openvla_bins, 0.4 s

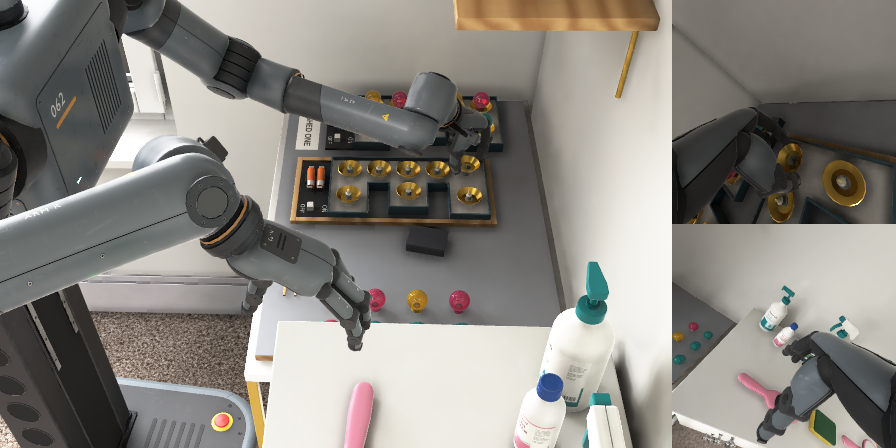R -34 92 870, 1 70 71, 99 10 -11, 96, tips 17 -13 122, 29 106 123, 6 107 125, -18 107 121. L 243 -121 1511, 2 70 72, -68 54 -50, 26, tips 17 -17 123, 26 -76 125, 6 -44 73, -13 -40 65. Camera 1850, -3 -70 -72

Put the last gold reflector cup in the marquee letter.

128 128 128 128 128 128 255 128 128 128 128 128 128 128 128 128 128 128 128 128 136 137 128 128 128 64 128 128 128 128 128 128 128 128 128 128 128 128
